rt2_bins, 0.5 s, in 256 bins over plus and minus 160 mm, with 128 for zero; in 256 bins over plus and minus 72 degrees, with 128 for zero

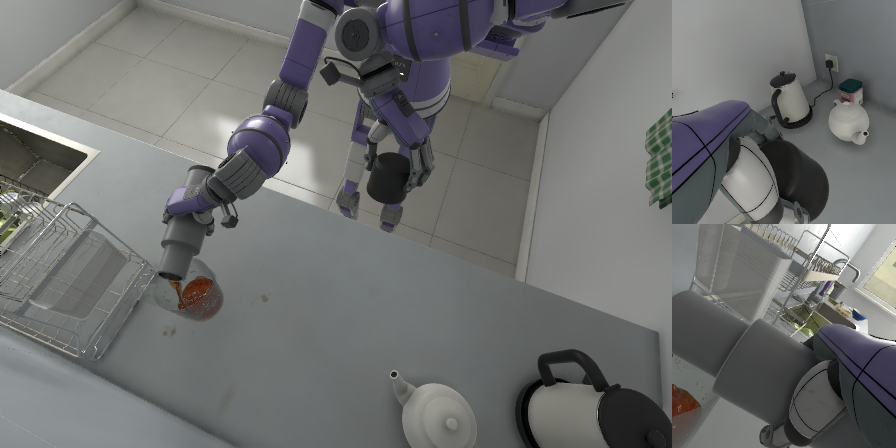R 607 -284 169, 15 -16 -98, 30 -93 20, 46, tips 15 13 125, 20 78 124, 4 70 125, -13 75 122. L 440 88 359, 29 2 -96, -22 -97 -9, 65, tips 14 -7 124, 21 -86 125, 4 -88 125, -13 -82 122. Camera 814 129 835, -45 -16 -88, -38 92 2

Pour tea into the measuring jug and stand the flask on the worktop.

0 133 129 120 137 101 127 171 128 128 128 128 128 128 128 128 128 128 128 128 128 128 128 128 128 128 124 129 128 128 128 128 128 128 128 128 128 128 128
